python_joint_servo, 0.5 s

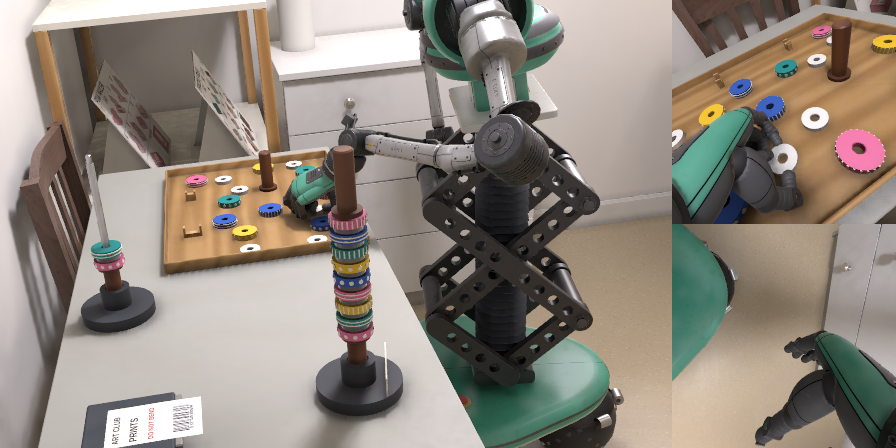R joints 37 68 -121 99 -158 35 -73, 7 -357 518, -69 16 -70, 60 -42 -68, 96, tips 15 -12 123, 21 106 124, 4 106 125, -13 107 122, -28 104 102. L joints -8 55 -22 130 22 -47 58, 377 157 760, 0 -36 -93, -100 0 0, 20, tips 18 -21 106, 17 -69 107, 6 -44 74, -10 -40 66, -22 -39 60. Torso joints 240. Base. Camera 243 1763 1460, 5 -91 -41, -100 -2 -7
right.servo_j([0.640, 1.185, -2.115, 1.721, -2.756, 0.607, -1.270])
right.gripper.move(0.096)
right.move_thumb(0.015, -0.012, 0.123)
right.move_index(0.021, 0.106, 0.124)
right.move_middle(0.004, 0.106, 0.125)
right.move_ring(-0.013, 0.107, 0.122)
right.move_little(-0.028, 0.104, 0.102)
left.servo_j([-0.148, 0.963, -0.387, 2.272, 0.382, -0.820, 1.017])
left.gripper.move(0.020)
left.move_thumb(0.018, -0.021, 0.106)
left.move_index(0.017, -0.069, 0.107)
left.move_middle(0.006, -0.044, 0.074)
left.move_ring(-0.010, -0.040, 0.066)
left.move_little(-0.022, -0.039, 0.060)
torso.move(0.240)
base.move(0.000, 0.000, 0.000)

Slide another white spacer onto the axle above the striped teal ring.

right.servo_j([0.639, 1.186, -2.115, 1.723, -2.759, 0.607, -1.268])
left.servo_j([-0.153, 0.994, -0.336, 2.324, 0.414, -0.870, 1.050])
left.gripper.move(0.004)
left.move_thumb(0.017, -0.026, 0.105)
left.move_index(0.018, -0.064, 0.106)
left.move_middle(0.006, -0.044, 0.068)
left.move_ring(-0.010, -0.040, 0.061)
left.move_little(-0.021, -0.040, 0.055)
